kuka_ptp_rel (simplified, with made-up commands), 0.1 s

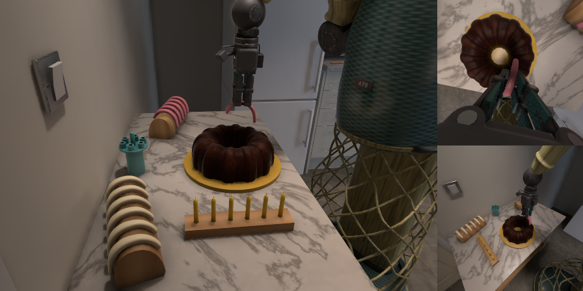R joints 162 -13 4 130 20 -31 16, 545 -145 197, 1 -2 -100, -42 -91 2, 18. Torso joints 662. Base. Camera 1012 528 462, -45 -77 -46, -87 49 2

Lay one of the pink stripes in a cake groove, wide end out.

PTP_REL {A1 -0.14, A2 0.27, A3 2.73, A4 0.73, A5 -1.73, A6 1.16, A7 3.01}
GRIP(14.0)
